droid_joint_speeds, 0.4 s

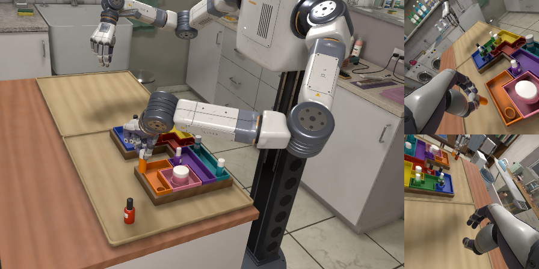R joints 9 52 7 95 -98 85 128, 477 -421 198, 0 0 -100, 58 82 0, 28, tips 15 25 124, 24 69 125, 6 69 125, -10 40 66, -21 39 60. L joints 48 41 -58 87 95 -65 -59, 530 134 143, 0 -9 -100, -3 100 -9, 13, tips 15 -33 124, 24 -60 125, 6 -61 126, -10 -41 57, -22 -41 52. Torso joints 871. Base. Camera 854 952 715, -45 -74 -49, -88 46 12

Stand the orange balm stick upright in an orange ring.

[0.01, 0.00, -0.01, -0.02, 0.00, 0.00, -0.01, 0.70, 0.000, 0.000, 0.000, 0.000, 0.000, 0.000, 0.000, 0.000, 0.000, 0.000, 0.000, 0.000, 0.000, 0.000, 0.000, -0.34, 0.32, 0.11, 0.21, 0.16, 0.14, -0.26, 0.99, 0.000, 0.000, 0.000, 0.000, 0.000, 0.000, 0.000, 0.000, 0.000, -0.001, -0.004, -0.002, 0.000, 0.000, 0.000, 0.000, 0.000, 0.000, 0.000]
